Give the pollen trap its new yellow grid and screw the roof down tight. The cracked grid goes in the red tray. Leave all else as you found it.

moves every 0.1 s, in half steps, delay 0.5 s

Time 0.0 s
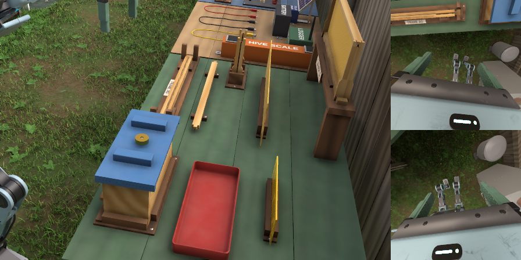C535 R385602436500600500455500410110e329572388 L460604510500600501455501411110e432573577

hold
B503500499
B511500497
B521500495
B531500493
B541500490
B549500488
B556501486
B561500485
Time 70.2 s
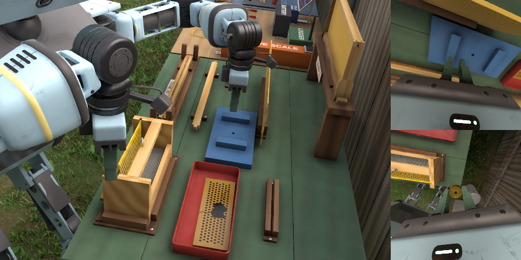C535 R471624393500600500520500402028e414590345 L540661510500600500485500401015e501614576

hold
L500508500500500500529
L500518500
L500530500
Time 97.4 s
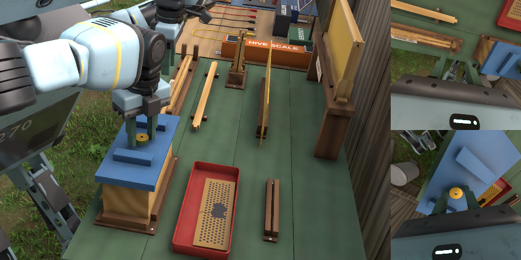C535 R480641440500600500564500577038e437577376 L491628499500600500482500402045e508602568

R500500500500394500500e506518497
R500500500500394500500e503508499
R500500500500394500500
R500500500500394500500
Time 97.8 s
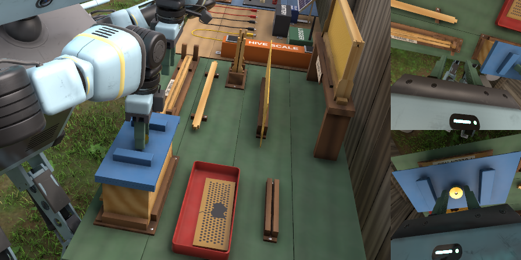C535 R481641439500600500489500599038e439584374 L491628498499600500482500402045e508602568

R500500500500394500500e507520499
R500502500500394500500
R500500500500396500500
R500500500500394500500
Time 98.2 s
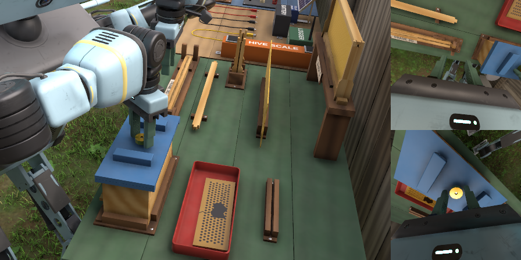C535 R481641439500600500415500553038e441588373 L491628499499600500482500402045e508603568

R500500500500394500500
R500502500500394500500e505512503
R500500500499394502500
R500500500500394500500
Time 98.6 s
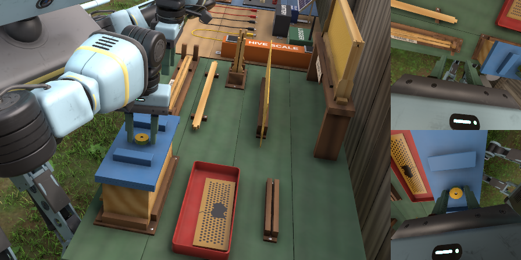C535 R481641439500600500401500486038e442593372 L491628498499600500482500402045e508603568

R500500500500394500500
R500500500500394500500
R500500500500408500500e497486501
R500500500500448500500
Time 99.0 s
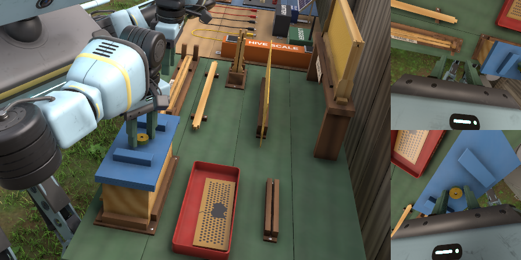C535 R481641439500600500442500419038e443597372 L491628498500600500482500402045e508602568

R500500500498484499500
R500502500
hold
R500500500500500500462
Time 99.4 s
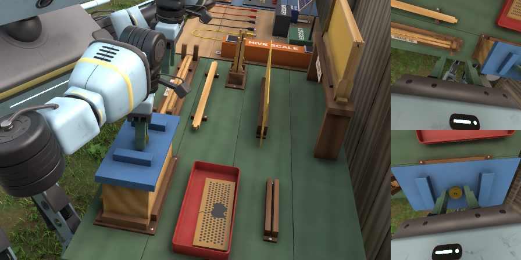C535 R480641440500600501517501402038e444599372 L491628498499600500482500402045e508602568

hold
R500500500
hold
R500500500500514500500
